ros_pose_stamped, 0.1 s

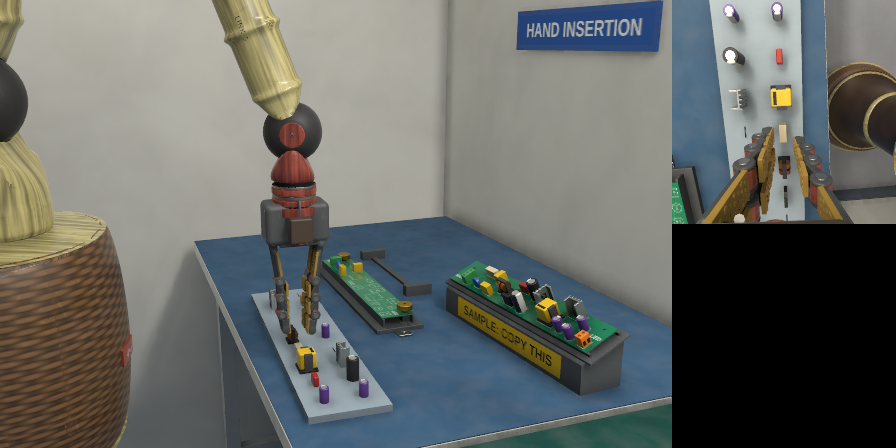R 458 -15 67, -1 0 -100, -98 -20 1, 22. Base. Camera 450 -993 466, 7 97 -25, 100 -7 -2
pose: {position: {x: 0.4576, y: -0.0147, z: 0.0674}, orientation: {x: 0.773, y: -0.634, z: -0.003, w: 0.003}}
gripper: {position: 0.0222}
base: {forward: 0.0000, left: 0.0000, turn_left: 0.000}

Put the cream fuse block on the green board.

pose: {position: {x: 0.4577, y: -0.0149, z: 0.0611}, orientation: {x: 0.773, y: -0.634, z: -0.002, w: 0.003}}
base: {forward: 0.0001, left: -0.0001, turn_left: 0.000}
